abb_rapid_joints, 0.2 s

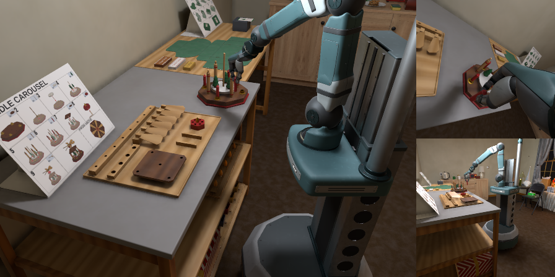R joints 55 -5 131 16 0, 320 -348 917, 1 -1 -100, 57 -82 2, 2, tips 15 33 124, 16 56 126, 7 45 63. Torso joints 474. Base. Camera 423 937 1486, 1 -83 -56, -100 -1 -1
MoveAbsJ [55.2,-5.1,130.7,16.5,0.4], vmax, fine, tool0;
g_MoveTo 2.5;
Set_thumb [15.3,32.7,124.2];
Set_index [16.0,55.8,125.9];
Set_middle [6.7,44.6,62.9];
Set_torso [474.3];
Set_base [0.0,0.0,0.0];

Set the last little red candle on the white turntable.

MoveAbsJ [60.9,0.2,125.1,16.7,-0.4], vmax, fine, tool0;
g_MoveTo 0.0;
Set_thumb [17.0,45.8,120.2];
Set_index [18.1,42.6,121.3];
Set_middle [6.7,44.5,62.7];
